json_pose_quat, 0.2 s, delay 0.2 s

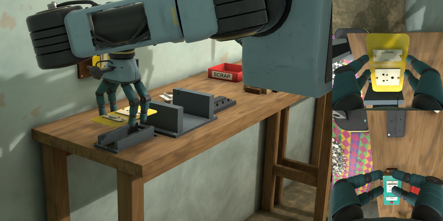R 397 -430 143, 0 0 -100, 100 0 0, 14, tips 19 -15 109, 19 15 109, -19 15 109, -19 -15 110. L 443 95 72, 0 0 -100, 100 -2 0, 76, tips 19 46 131, 19 -46 131, -19 -46 131, -19 46 131. Base. Camera -313 898 434, 59 -75 -31, -79 -62 0
{"right": {"position": [0.397, -0.430, 0.143], "rotation": [0.001, 0.707, 0.708, -0.001], "gripper": 0.014, "thumb": [0.019, -0.015, 0.109], "index": [0.019, 0.015, 0.109], "middle": [-0.019, 0.015, 0.109], "ring": [-0.019, -0.015, 0.110]}, "left": {"position": [0.443, 0.095, 0.072], "rotation": [0.000, 0.713, 0.701, 0.003], "gripper": 0.076, "thumb": [0.019, 0.046, 0.131], "index": [0.019, -0.046, 0.131], "middle": [-0.019, -0.046, 0.131], "ring": [-0.019, 0.046, 0.131]}, "base": [0.000, 0.000, 0.000]}

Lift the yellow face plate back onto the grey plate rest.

{"right": {"position": [0.397, -0.431, 0.143], "rotation": [0.002, 0.707, 0.708, 0.000], "gripper": 0.013, "middle": [-0.019, 0.016, 0.109]}, "left": {"position": [0.432, 0.014, 0.106], "rotation": [-0.002, 0.710, 0.704, -0.001], "gripper": 0.061, "thumb": [0.019, 0.039, 0.131], "index": [0.019, -0.035, 0.131], "middle": [-0.019, -0.034, 0.131], "ring": [-0.019, 0.034, 0.131]}}
